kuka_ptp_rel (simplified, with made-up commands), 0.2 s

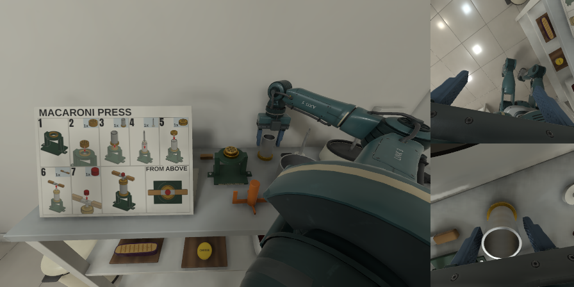R joints 82 102 -71 97 -87 101 -135, 297 -578 71, 0 0 -100, -76 -65 0, 68. L joints -9 134 46 103 -39 104 -138, 323 263 310, 0 0 -100, 0 -100 0, 110. Torso joints 256. Base. Head -45 32. Camera 93 -63 385, 60 -60 -53, -71 -71 0

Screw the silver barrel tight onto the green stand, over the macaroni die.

R: PTP_REL {A1 -0.03, A2 -0.01, A3 -0.05, A4 0.01, A5 -0.01, A6 -0.06, A7 -0.01}
R: GRIP(30.5)
